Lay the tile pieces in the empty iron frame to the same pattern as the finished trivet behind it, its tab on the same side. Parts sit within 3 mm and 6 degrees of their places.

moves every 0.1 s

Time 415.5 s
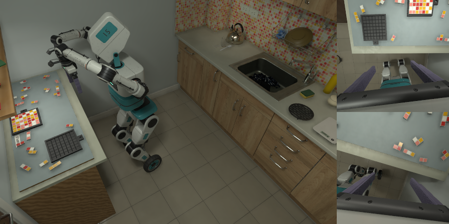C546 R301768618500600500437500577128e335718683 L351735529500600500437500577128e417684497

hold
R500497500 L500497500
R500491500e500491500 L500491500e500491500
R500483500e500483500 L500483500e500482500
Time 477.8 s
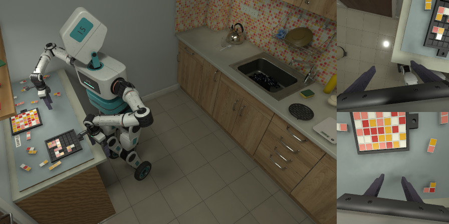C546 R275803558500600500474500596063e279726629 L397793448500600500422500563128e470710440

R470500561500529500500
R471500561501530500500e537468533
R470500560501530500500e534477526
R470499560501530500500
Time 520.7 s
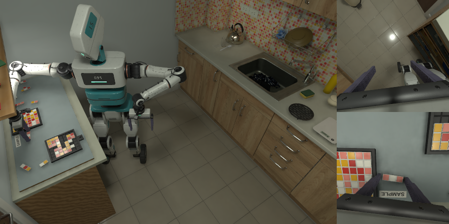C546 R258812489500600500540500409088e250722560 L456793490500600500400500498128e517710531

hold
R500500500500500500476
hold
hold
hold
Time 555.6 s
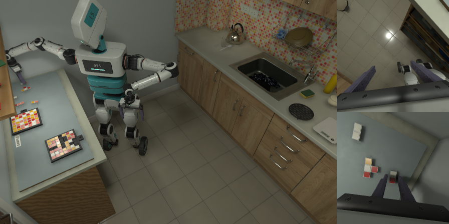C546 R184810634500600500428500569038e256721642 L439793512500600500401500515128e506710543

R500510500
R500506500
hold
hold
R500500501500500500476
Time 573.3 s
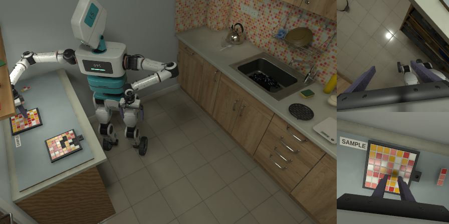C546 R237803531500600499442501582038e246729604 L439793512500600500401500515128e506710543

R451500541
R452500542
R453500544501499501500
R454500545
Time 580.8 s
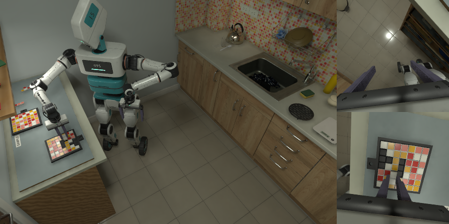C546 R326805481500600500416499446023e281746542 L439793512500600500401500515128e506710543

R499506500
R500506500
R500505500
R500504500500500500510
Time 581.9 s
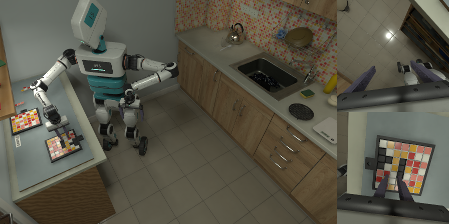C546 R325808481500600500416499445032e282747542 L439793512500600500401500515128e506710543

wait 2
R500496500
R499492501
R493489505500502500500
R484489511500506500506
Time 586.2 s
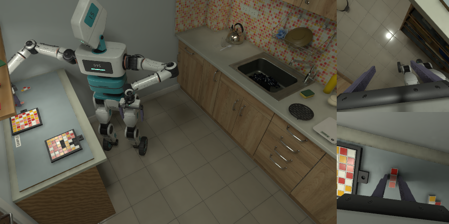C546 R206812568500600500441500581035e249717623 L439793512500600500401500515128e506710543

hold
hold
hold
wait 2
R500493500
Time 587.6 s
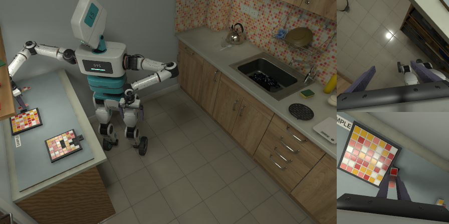C546 R229801548499600500420499560023e248717621 L439793512500600500401500515128e506710543

R551500459500482499500
R550500460500482499500
R550501460500482499500
R550500459500482500500
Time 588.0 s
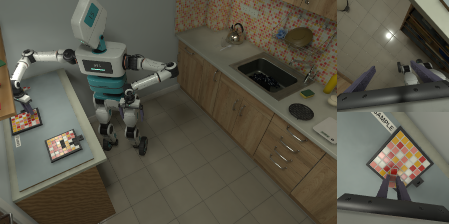C546 R251801531500600500407500536023e246727607 L439793512500600500401500515128e506710542

R550500459500482500500
R551500460500482499500e507522453
R551500459499482499500
R550500459499482500500
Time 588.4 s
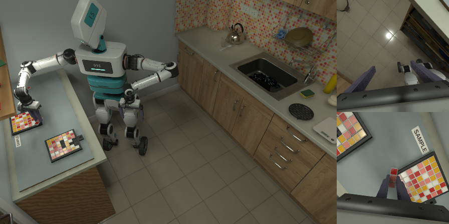C546 R273801512500600500400500509023e249738586 L439793512500600500401500515128e506710542

R550501460500482500500
R550500459500482500500
R550499459499482500500
R550500460499482500500e532503452
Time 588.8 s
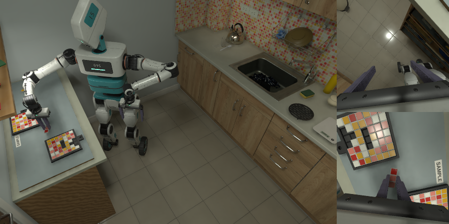C546 R295801494500600501402500481023e260744563 L439793512500600500401500515128e506710542

R551500460499482500500
R550500459499482500500
R549500460499482499500
R544501465499484499500
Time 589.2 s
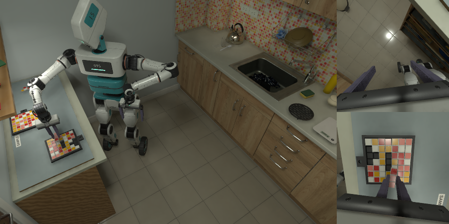C546 R316801477500600501410501456023e278744544 L439793512500600500401500515128e506710543

R536503471499488500500
R523506481499492500500
R511508491499496500500
R503507496
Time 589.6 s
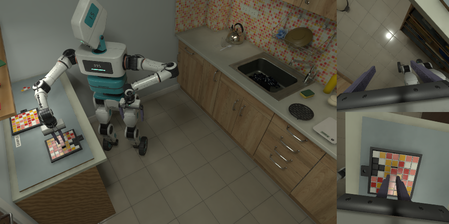C546 R325803470500600501415500447023e290743536 L439793512500600500401500515128e506710543

R500505499
hold
hold
R500500500
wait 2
R500502501500499500500
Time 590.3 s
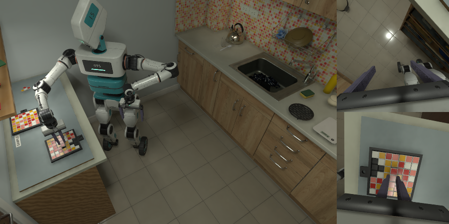C546 R325805470500600500415500447023e290744536 L439793512500600500401500515128e506710543

R499505501
R499506501
R500506500
R500506500
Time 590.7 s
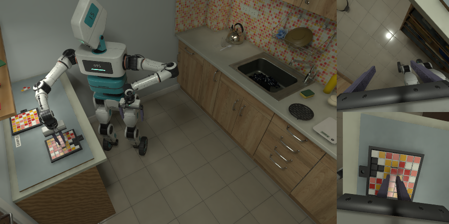C546 R325807470500600500416500446023e290745536 L439793512500600500401500515128e506710543

R500505500500500500510
R500502500500500500509
hold
hold
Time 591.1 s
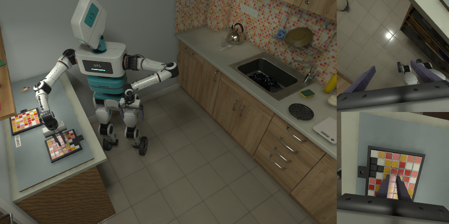C546 R325808470500600500416500446032e290746536 L439793512500600500401500515128e506710543

hold
hold
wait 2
R500497500
R499493501
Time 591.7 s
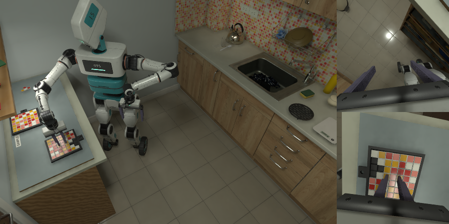C546 R325808470500600500416500446032e290745536 L439793512500600500401500515128e506710543

R496489506
R492488513500500500540
R484491526500499500540e471499517
R476496539500498500540e460501527
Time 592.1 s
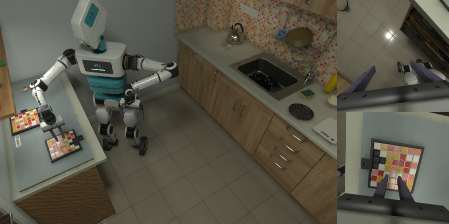C546 R320803478500600499416499445044e283744540 L439793512500600500401500515128e506710543

R470499548500498500540
R467500553501499499533
R465500554501499499500
R465500554501498500500
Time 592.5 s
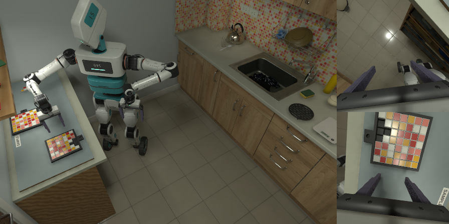C546 R305803501500600499418499443088e263745559 L439793512500600500401500515128e506710543

R464501554502498500500
R464501554502498500500
R462500553501498500500
R462500551501498500500
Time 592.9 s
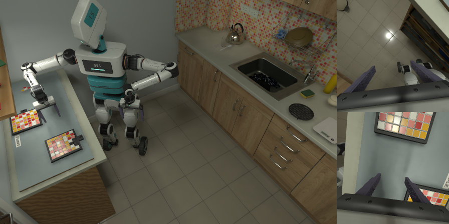C546 R289803524500600499419499441088e250740584 L439793512500600500401500515128e506710543

R461500550501498500500
R461500549501498500500
R460500549501498500500
R458500548501498500500
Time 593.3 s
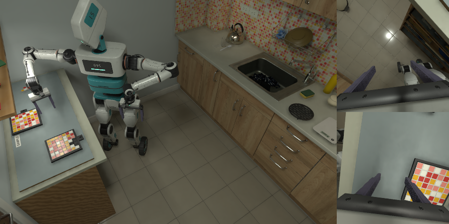C546 R272803546500600500421500438088e246724612 L439793512500600500401500515128e506710543

R457500547e513463556
R457500546500498500500e518467549
R455500544500498500500
R454500544501498500500
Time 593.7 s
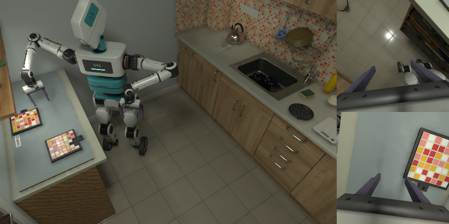C546 R253803566500600500423500436088e254709634 L439793512500600500401500515128e506710543

R453500544
R453500543500498501500
R452499541500498501500e514494519
R452499541500498500500e510500515
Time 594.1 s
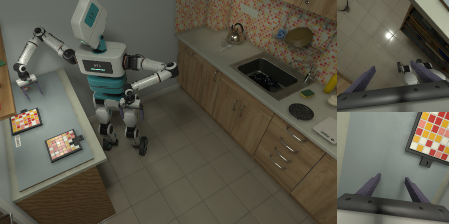C546 R233803585501600500425500434088e262702645 L439793513500600500401500515128e506710543

R451500541501498500500e506502510
R450500540501498501500
R450500539500498501500
R451501538500498501500
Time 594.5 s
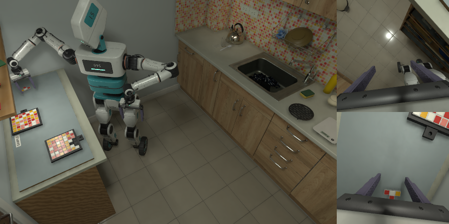C546 R211803602501600499426500432088e263704648 L439793512500600500401500515128e506710543

R457502533501498501500
R465504526501498501500
R478506517
R488507508
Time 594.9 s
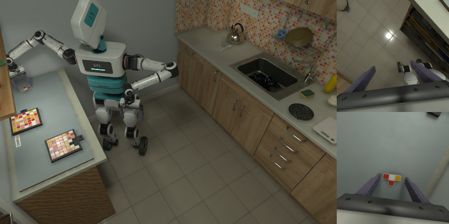C546 R198805613501600500428500431088e260709645 L439793512500600500401500515128e506710543

R495506503
R499505500
R500502500500500500500
hold
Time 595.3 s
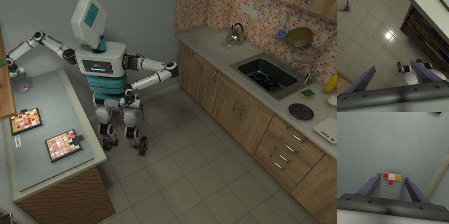C546 R198807613500600500428500431088e259710645 L439793512500600500401500515128e506710543

R500500500
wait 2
R501502502
R501505503500501500500
R501508502
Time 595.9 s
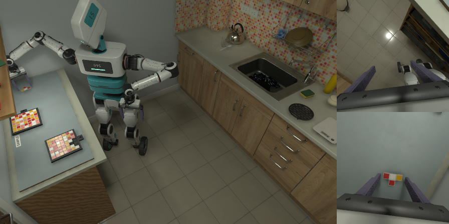C546 R198808614500600500427500431088e259710645 L439793512500600500401500515128e506710543

R500510501
R500509500
R500507500
R500504500
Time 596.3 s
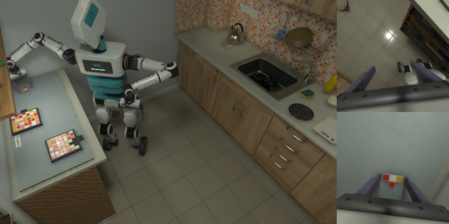C546 R198812614500600500427500431088e259712644 L439793512500600500401500515128e506710543

hold
hold
R500500500500500500476
hold
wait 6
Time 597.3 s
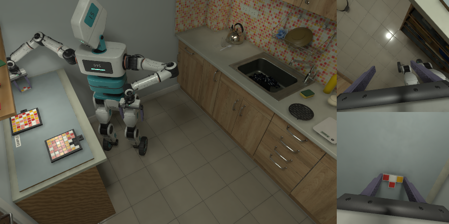C546 R198812614500600500427500431073e258712644 L439793512500600500401500515128e506710543

hold
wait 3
R500492500
R501484499
R506479495500498500500
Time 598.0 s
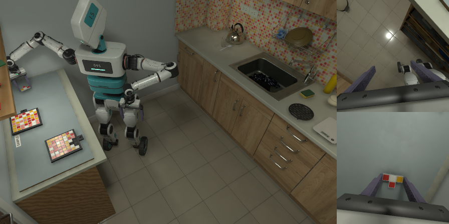C546 R198810614500600500427500431073e259710645 L439793512500600500401500515128e506710543

R513478488500496500500
R525483477500493500500
R536490467500491500500
R543496459500489500500
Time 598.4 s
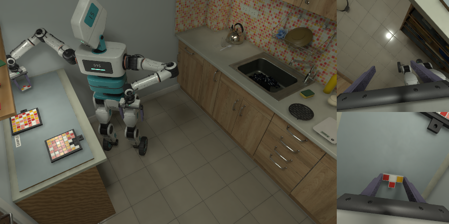C546 R206802606500600500433500426073e263705648 L439793512500600500401500515128e506710542

R547499456500487499500
R548500455500487499500
R548501454499487499500
R549501455499487499500
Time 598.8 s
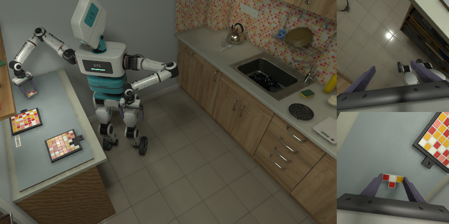C546 R229801584499600500450500413073e261703645 L439793512500600500401500515128e506710542

R548500455500487499500e486511482
R548500455500487499500e483516478
R548500454499487499500
R548500455499488499500
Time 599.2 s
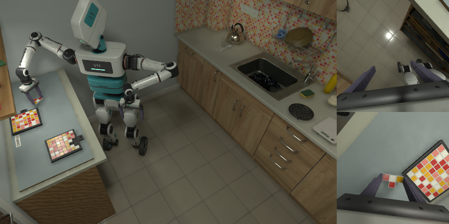C546 R250801564500600500468500405073e254709635 L439793512500600500401500515128e506710542

R548500455500488499500
R548500455500487500500
R548500455500487500500
R548500455499487500500
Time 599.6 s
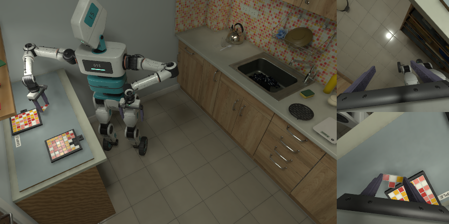C546 R271801545500600501487501401073e247722614 L439793512500600500401500515128e506710542

R548500454499487499500
R548500454500487499500
R548500455500487500500e514529433
R549500455499487500500
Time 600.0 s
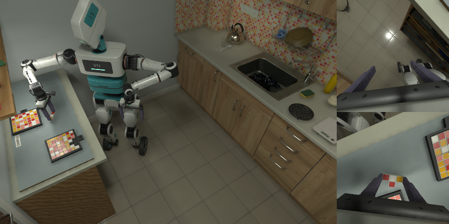C546 R291801525500600501507501400073e249738586 L439793512500600500401500515128e506710543

R549500455499487500500
R549500455499487500500
R549500455499487500500
R549500455499487499500
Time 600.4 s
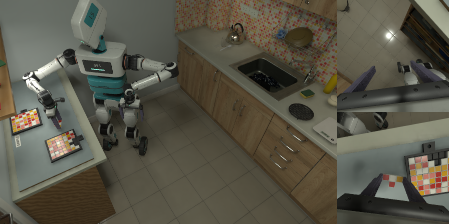C546 R312801505500600501526501403073e263745559 L439793512500600500401500515128e506710543

R548500455499487499500
R548500454499487500500
R548500455499487500500
R543501460498488499500
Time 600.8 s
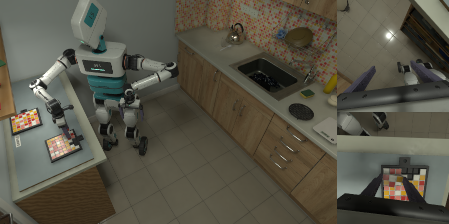C546 R333801485499600502545502410073e284745540 L439793512500600500401500515128e506710543

R535503467498490499500
R522506478499494500500
R512508488499497500500
R504507495
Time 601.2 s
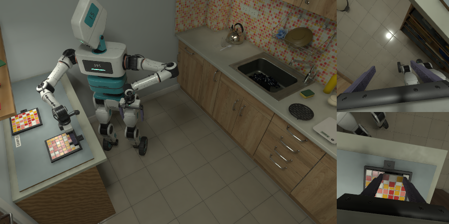C546 R344803475499600501554501416073e298744533 L439793512500600500401500515128e506710543

R501505499
R500503500
hold
hold
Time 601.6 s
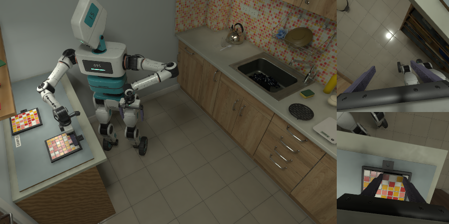C546 R344805474500600500554500416073e298744533 L439793512500600500401500515128e506710543

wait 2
R500502500
R499504500
R499506500
R500506500
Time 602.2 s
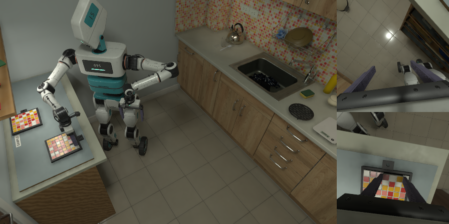C546 R344806474500600500554500416073e298745533 L439793512500600500401500515128e506710543

R500506500
R501504500500499499510
R500502500500499499509
R500500500500500500500
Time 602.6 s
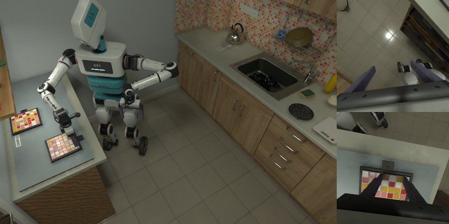C546 R344808474500600500554500416073e298746533 L439793512500600500401500515128e506710543

R500500500
hold
hold
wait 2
R500490500
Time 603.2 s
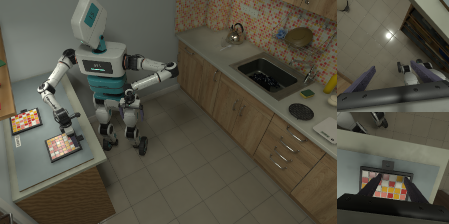C546 R344808474500600500554500416082e298746533 L439793512500600500401500515128e506710543

R500479501
R498468506e491485500
R494462515e484482502
R488460528e473483508
